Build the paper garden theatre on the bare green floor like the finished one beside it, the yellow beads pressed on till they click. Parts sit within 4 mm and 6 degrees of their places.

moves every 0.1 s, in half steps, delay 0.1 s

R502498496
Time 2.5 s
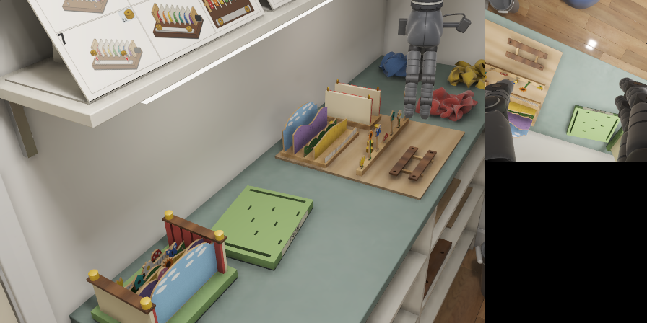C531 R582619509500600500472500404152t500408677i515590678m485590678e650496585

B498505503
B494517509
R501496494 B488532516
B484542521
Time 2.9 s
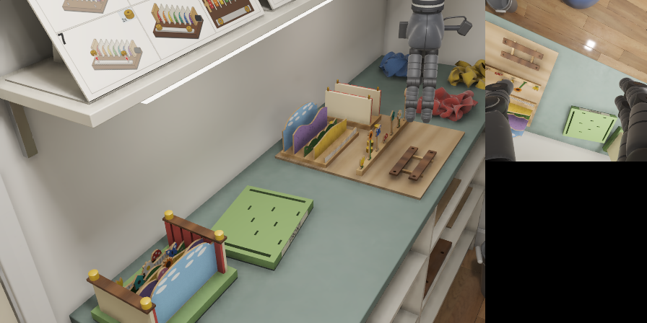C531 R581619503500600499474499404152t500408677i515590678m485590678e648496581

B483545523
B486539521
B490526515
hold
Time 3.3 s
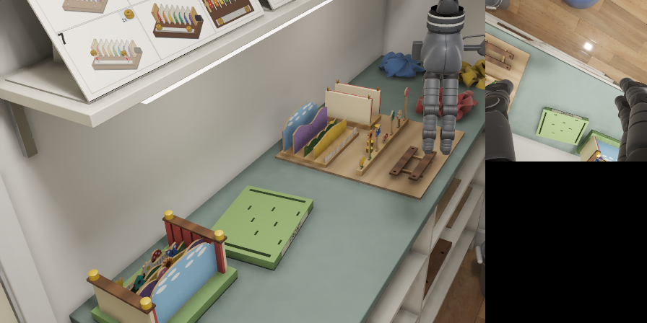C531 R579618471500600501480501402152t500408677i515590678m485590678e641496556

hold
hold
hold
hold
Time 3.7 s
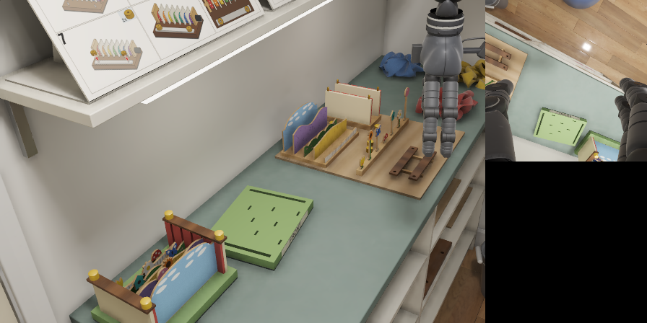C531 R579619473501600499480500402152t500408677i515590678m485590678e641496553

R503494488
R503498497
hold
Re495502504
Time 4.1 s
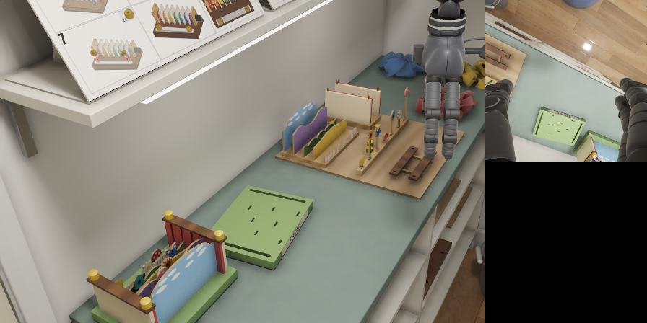C531 R579619471500600500481500402152t500408677i515590678m485590678e640496553

Re493496501
R501498494e490494500
Re490496500
Re490492503
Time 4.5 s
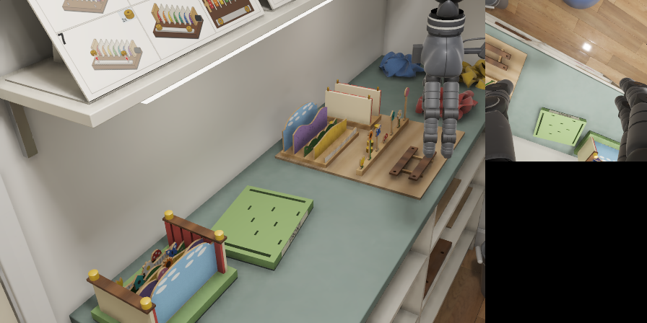C531 R579619472501600500480500402152t500408677i515590678m485590678e639495553

Re490490503
R502498499e490488503
Re488490502
Re487490503
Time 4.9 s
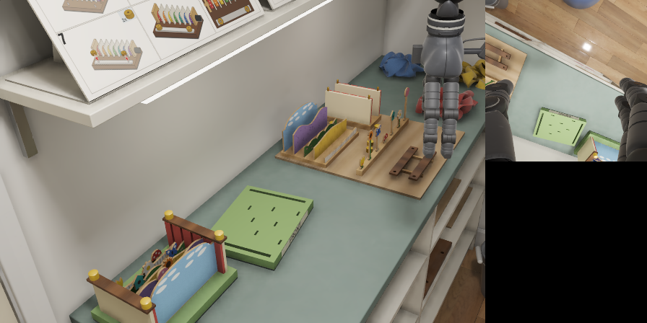C531 R579619472501600500480500402152t500408677i515590678m485590678e637492553

Re487488503
Re488486502
Re488488502
Re488488502
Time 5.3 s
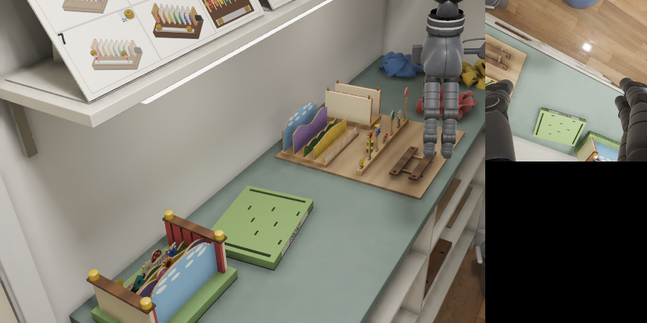C531 R579619472501600500480500402152t500408677i515590678m485590678e635488553

Re488488502
Re488488502
Re490486500
Re490488500
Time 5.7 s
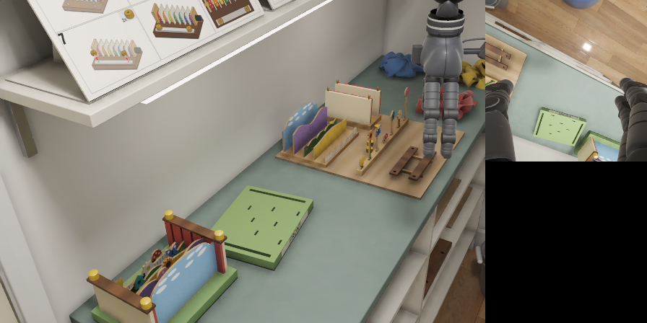C531 R579619472501600500480500402152t500408677i515590678m485590678e632485553

Re490490500
Re491490502
Re493494501
R500496497e496496501
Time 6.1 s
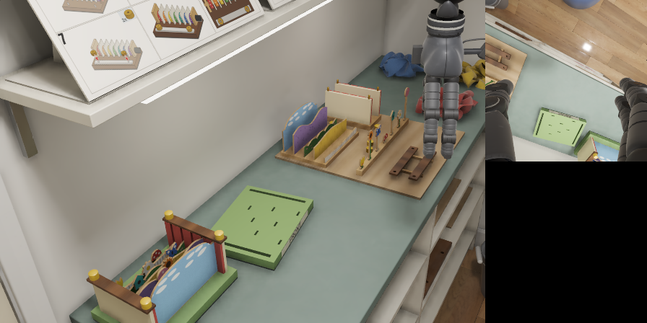C531 R579619472501600500480500402152t500408677i515590678m485590678e629481552

Re497494500
hold
R503496497
hold
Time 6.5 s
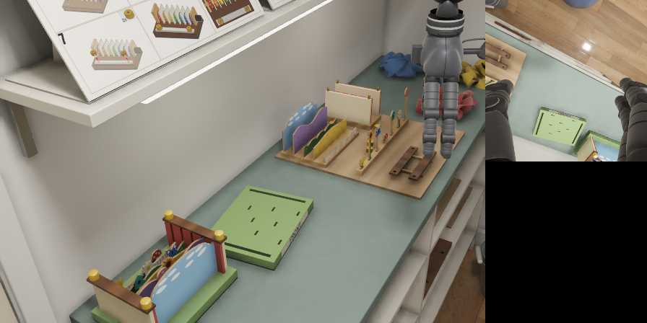C531 R579619472500600500480500402152t500408677i515590678m485590678e629480551

hold
hold
R504498515503502503500t500507500i500494500m500494500
R508502535505504506500t500512500i500488500m500488500
R513506561508506509500t500511500
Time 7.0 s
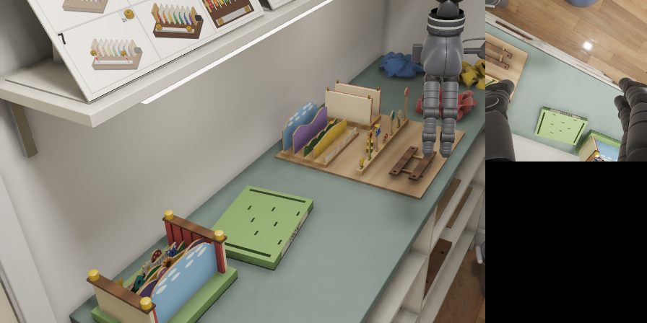C531 R579619474499600501480501402152t500412677i515587679m485587679e630480552

R515508583510508512500t500509499i500490499m500490499e539504551
R519512603514512517500t500507500i500489500m500489500e548500559
R519514613513512520500t500506500i500489500m500489500e554502561
R520516615513512520500t500506500i500488500m500488500e561512566
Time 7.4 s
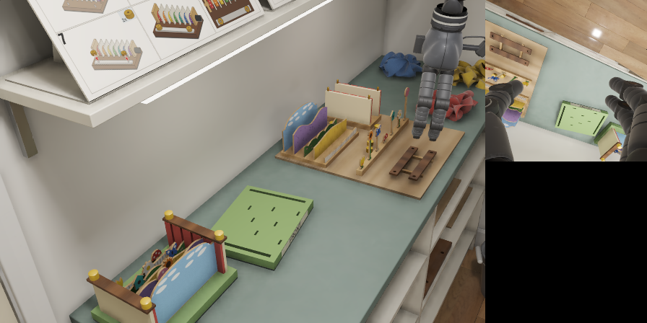C531 R582622496488599510472506404123t500425677i515570678m485570678e640480565

R518514619515512522500t500507500i500489500m500489500e565512565
R520514617515512522500t500507500i500489500m500489500e567518564
R520514617515512522500t500508500i500488500m500488500e570524565
R520514617513512523500t500508500i500488500m500488500e574528564
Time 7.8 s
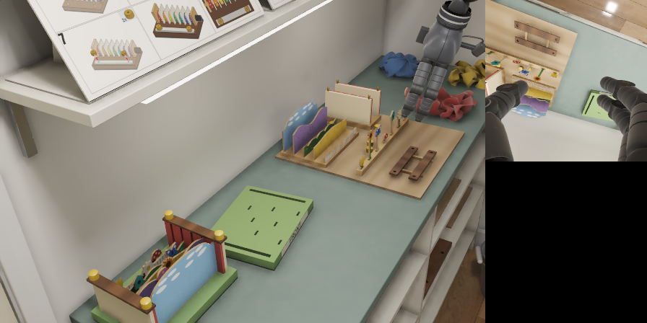C531 R585625518476595519463510407104t500432677i515559678m485559678e651481576

R521516619513512523500t500509500i500488500m500488500e584530566
R521516622513512523500t500509500i500488500m500488500e592534567
R520516620513512523500t500509500i500488500m500488500e594536563
R520516620512512524500t500509500i500488500m500488500e600540561
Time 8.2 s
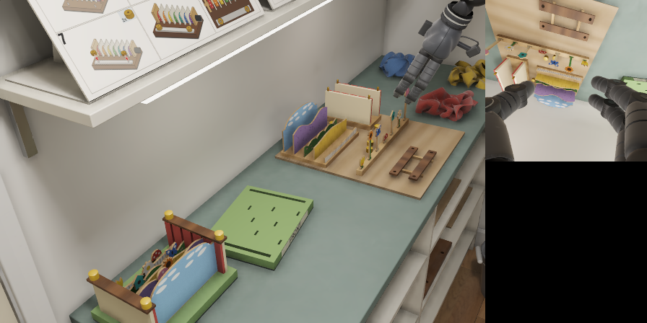C531 R589629544464588530454511412080t500442677i515545678m485545678e668487589

R519514616512510524500t500509500i500488500m500488500e609542559
R520516620512510524500t500511500i500488500m500488500e618548557
R519516616510510525500t500512500i500488500m500488500e624552552
R517514604509508524500t500512500i500495500m500495500e630570550
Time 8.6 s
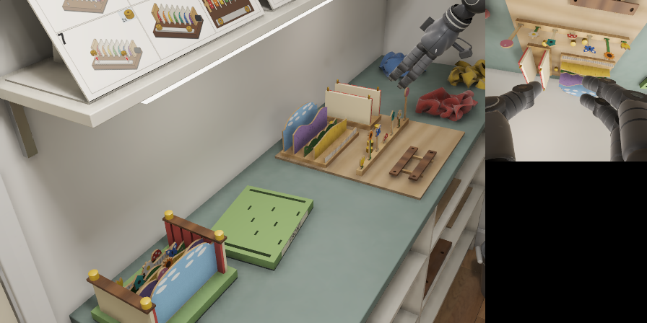C531 R592633570453579539446509417055t500454677i515531678m485531678e689494601

R514510591509506521500t500513500i500495500m500495500e635584540
R512506570507504515500t500513500e609572530
R509502549504502512500t500503499i500497499m500497499e579546516
R502498524502502509500t500513496i500489497m500489497e544526511
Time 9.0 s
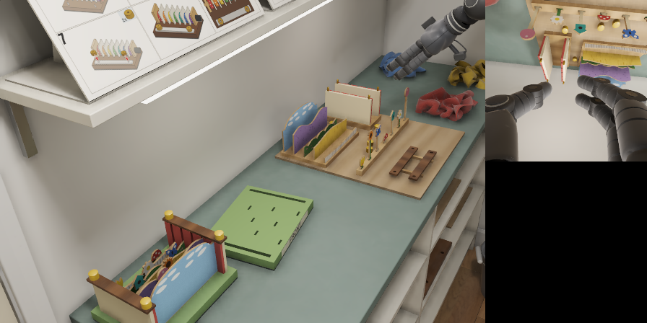C531 R595636589446571546441506420033t500470677i515525678m485525678e716510609

R501498504501500504500t500503499i500498499m500498499
R499496496t500514497i500492498m500492498
Rt500499502i500505502m500505502
hold
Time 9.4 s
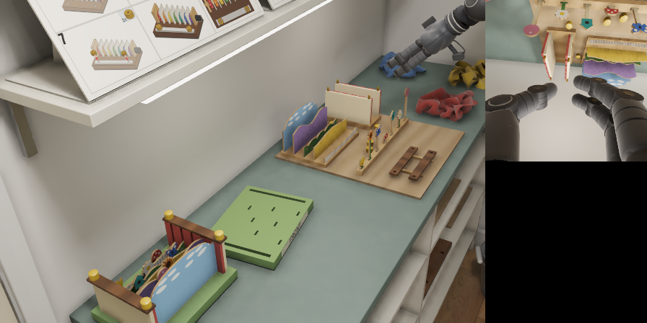C531 R595636590445569546440506420017t500479675i515519676m485519676e719511609

hold
R503496495
R502494493
Ri500501500m500501500
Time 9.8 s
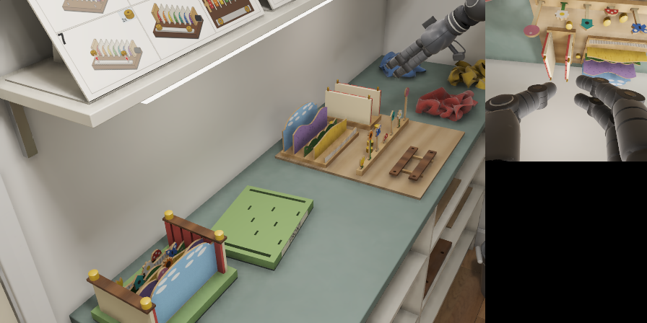C531 R596636590445569546440506420027t500474677i515524678m485524678e719511609

R501494494
hold
hold
hold
Re512516503
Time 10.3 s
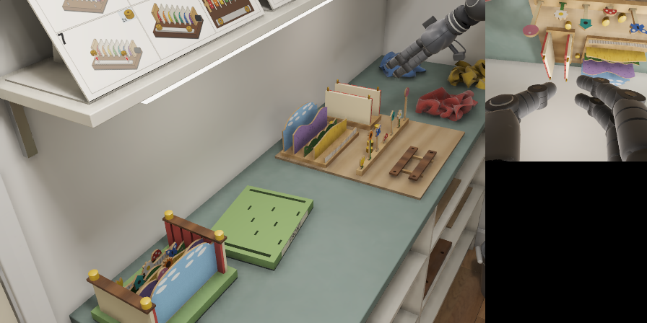C531 R595635589445569546441506420028t500474677i515525678m485525678e719511609

hold
Re519524505
Re520526502
Re520526502
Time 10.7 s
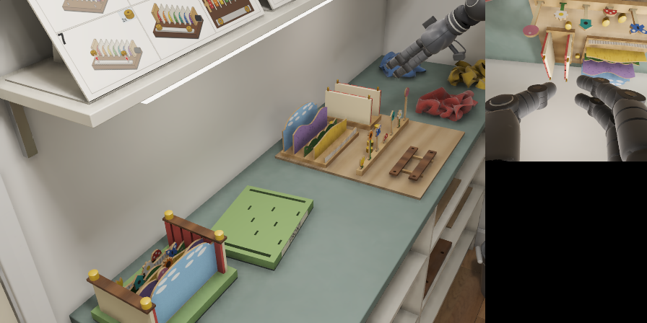C531 R595635589445569546441506420028t500474677i515525678m485525678e721514610

Re518524501
hold
Re516520500
hold
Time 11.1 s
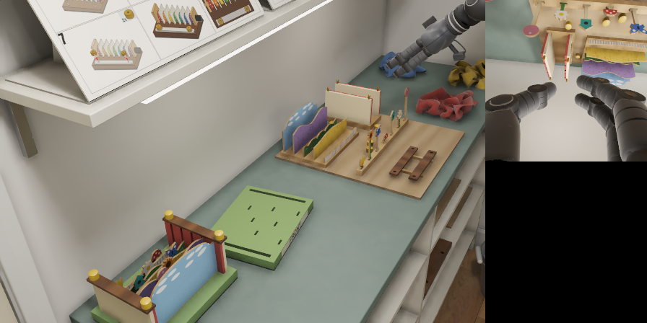C531 R595635590445570546440506420028t500474677i515525678m485525678e724518610

Re517524499
hold
Re514520499
Re514520499
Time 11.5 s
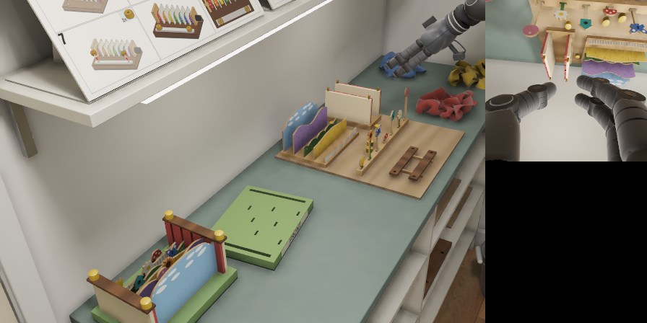C531 R595636589445570546440506420028t500474677i515525678m485525678e727522610

Re517522499
hold
Re512516498
hold
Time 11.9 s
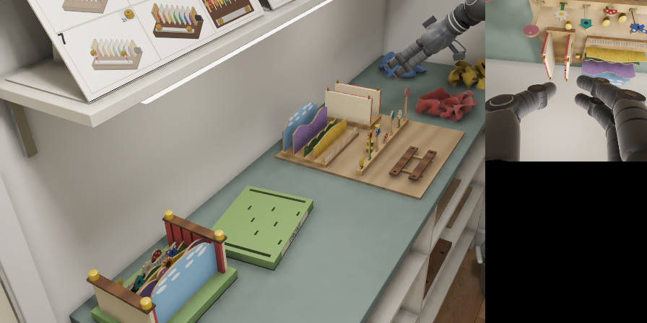C531 R596635590445570546440506420028t500474677i515525678m485525678e729526610

Re514520499
hold
Re514520499
hold
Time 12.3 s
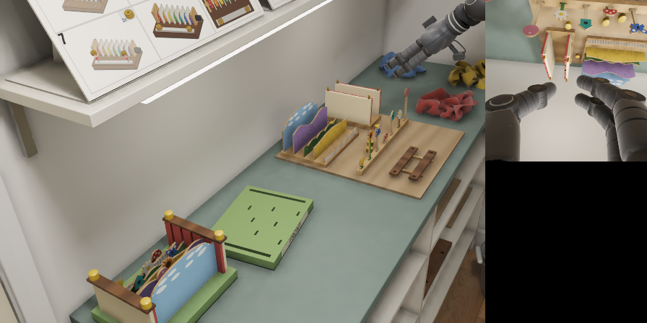C531 R595635590445570546441506420028t500474677i515525678m485525678e731530609

Re513520497
R500496497
Re513520497
hold
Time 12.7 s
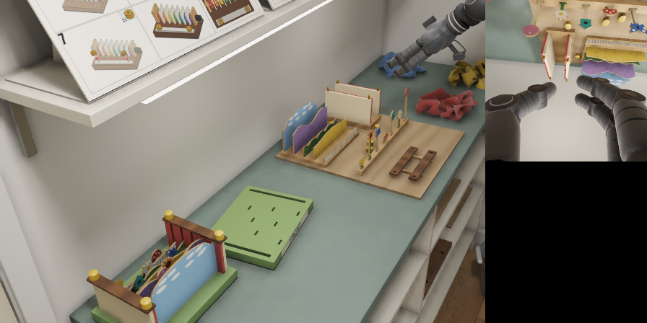C531 R595636589445570546440506420028t500474677i515525678m485525678e733533609

Re513520497
Re513520497
Re516522497
hold
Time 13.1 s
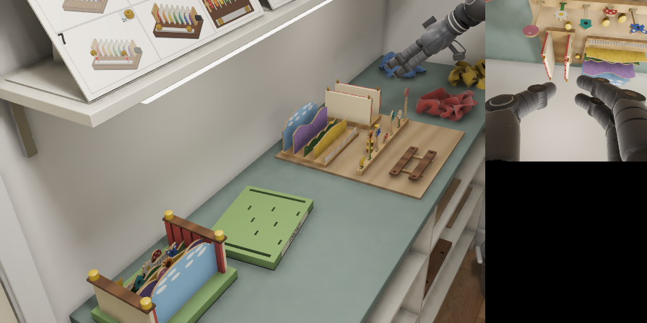C531 R595636589445570546441506420028t500474677i515525678m485525678e735537608

Re513518497
R502496496
Re515522496
Re515522496
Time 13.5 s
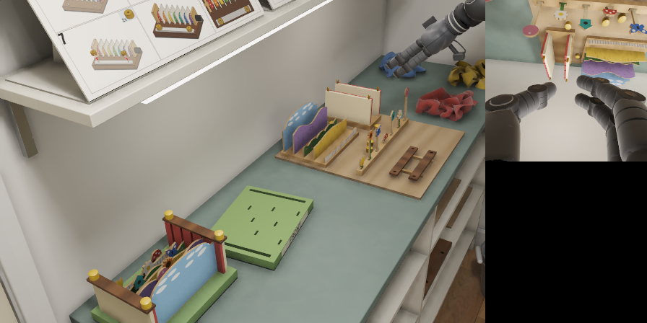C531 R595636589445570546441506420028t500474677i515525678m485525678e737540608

Re513524494
Re512520496
Re512520496
Re513522494
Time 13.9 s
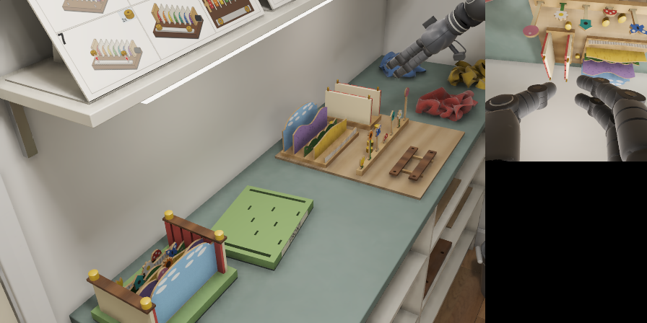C531 R595635589445570546441506420028t500474677i515525678m485525678e740546606

Re513522494
Re515524493
Re515526493
Re514526492
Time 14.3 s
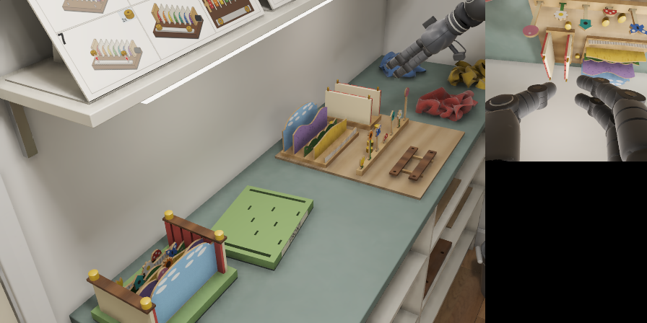C531 R595635589445570546441506420028t500474677i515525678m485525678e742551605

Re514528492
Re515530490
Re514532489
Re516534487
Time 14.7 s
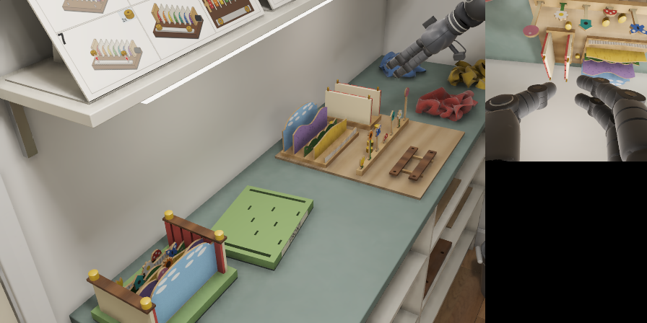C531 R595636589445570546441506420028t500474677i515525678m485525678e744556603

Re517536486
Re516538485
Re516538485
Re516542482
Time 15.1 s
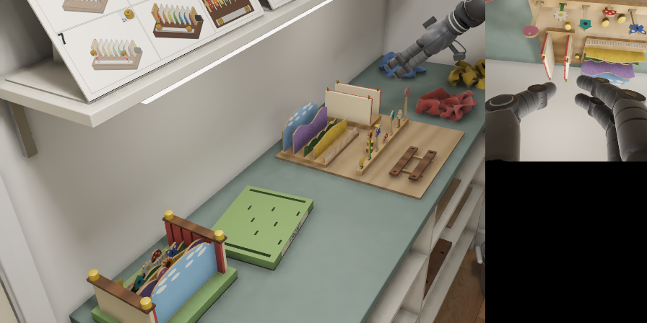C531 R595635589445570546441506420028t500474677i515525678m485525678e747566600

Re517544479
Re517546476
Re516548475
R503498497e514550473
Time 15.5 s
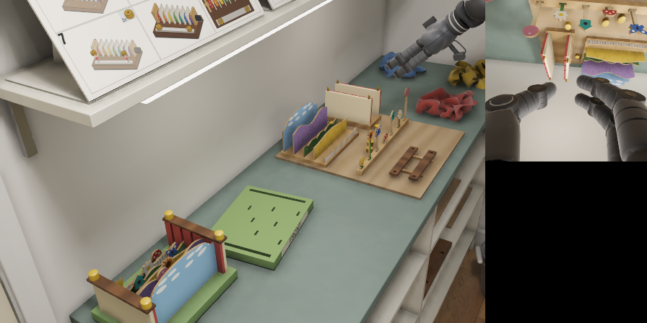C531 R595635589445570546441506420028t500474677i515525678m485525678e750573596

R502496499e515552470
Re513552469
Re511552466
Re511554463
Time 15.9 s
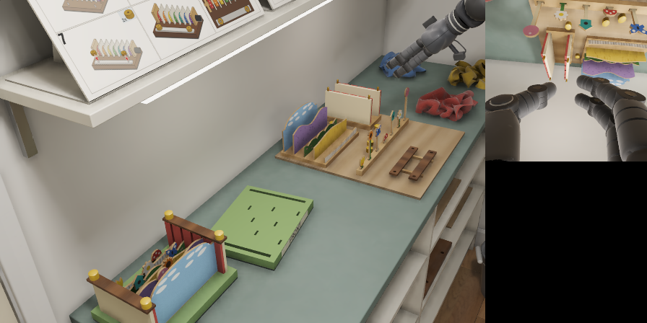C531 R595635590445570546441506420028t500474677i515525678m485525678e752584590

Re510552461
R503498497
hold
Re502502499
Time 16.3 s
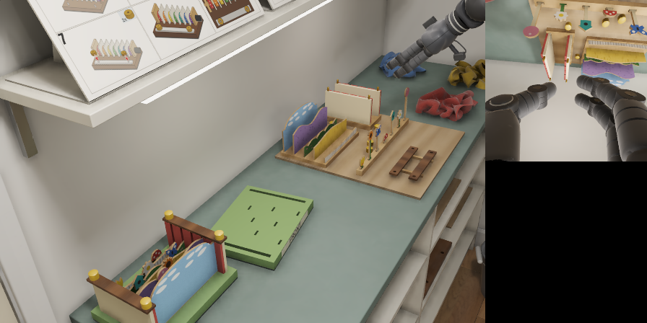C531 R595636589445570546441506420028t500474677i515525678m485525678e754594583

hold
hold
hold
hold
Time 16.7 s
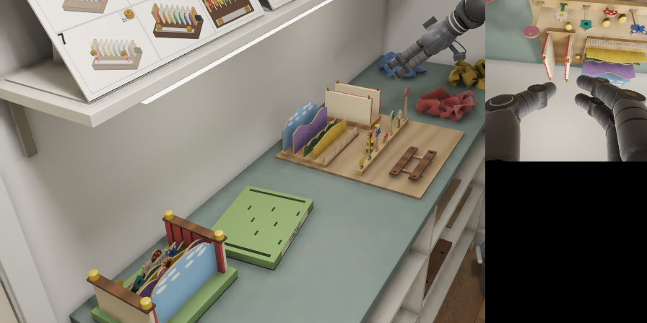C531 R595636590445569546441506420028t500474677i515525678m485525678e754595582

Re504530476
Re506562449
R502498496e503574436
Re500568436
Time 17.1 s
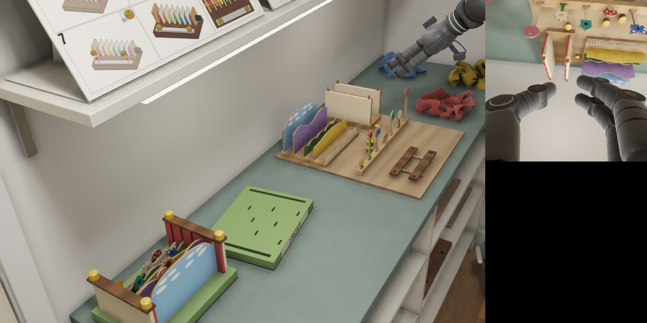C531 R595636590444570546441506420028t500474677i515525678m485525678e754602577

Re497566433
Re495562433
Re493558434
Re491554435
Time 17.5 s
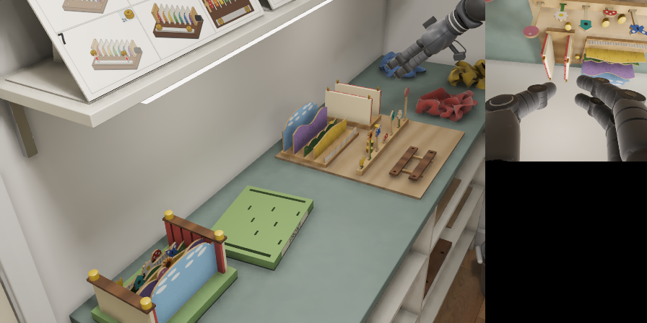C531 R595636589444570545441505419028t500474677i515525678m485525678e753617562

Re489550435
Re487544436
Re486542437
Re486536442
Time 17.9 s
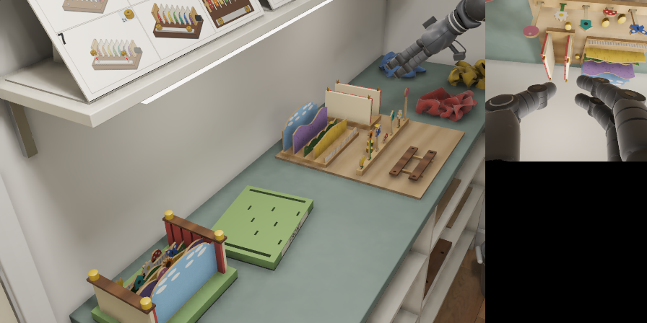C531 R595636589445570545441505419028t500474677i515525678m485525678e749629546

Re485534440
Re485530443
Re485528446
Re483524450
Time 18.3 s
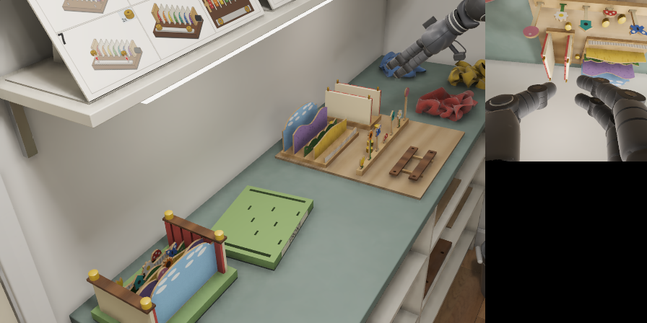C531 R595636590445570545441505420028t500474677i515525678m485525678e745637532

Re484522451
Re482520453
Re484518454
Re483514457
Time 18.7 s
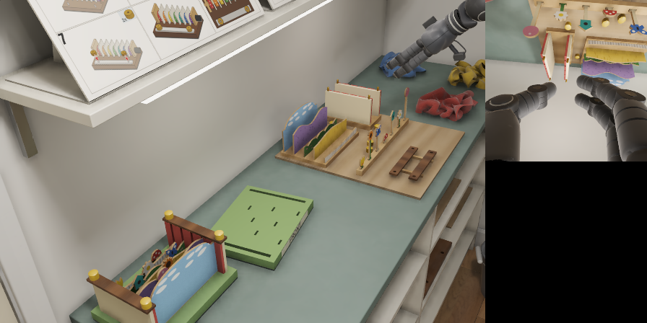C531 R595635590444570545441505419028t500474677i515525678m485525678e740643519

Re485512458
Re483512460
Re481510461
Re481510464
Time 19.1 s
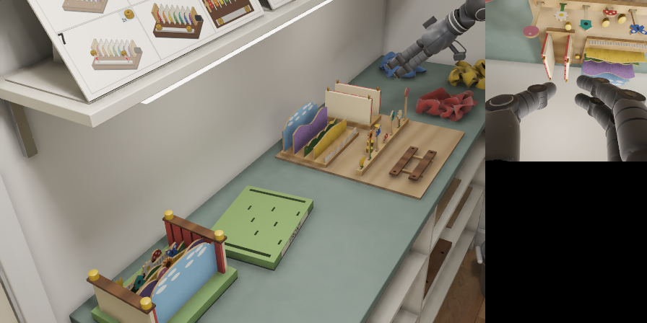C531 R595635589444570545441505419028t500474677i515525678m485525678e735646508

Re482508465
Re481508467
Re483504473
hold
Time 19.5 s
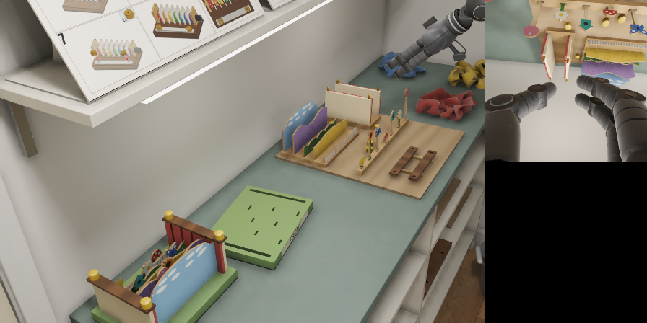C531 R595635590444570545441505419028t500474677i515525678m485525678e730648499

hold
hold
hold
hold
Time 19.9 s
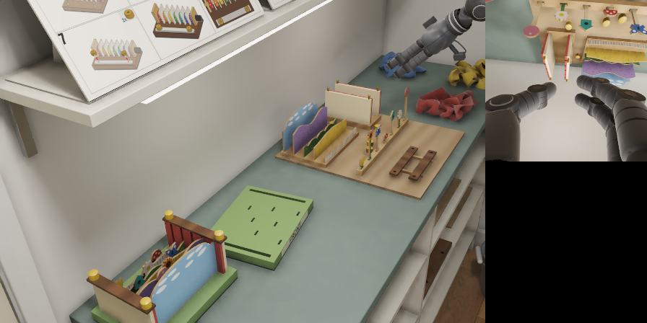C531 R595635590445569546441506420028t500474677i515525678m485525678e730648498

R493508503495500494500
R479522512489500486500
R460536524480502475500
R448550534474502467500
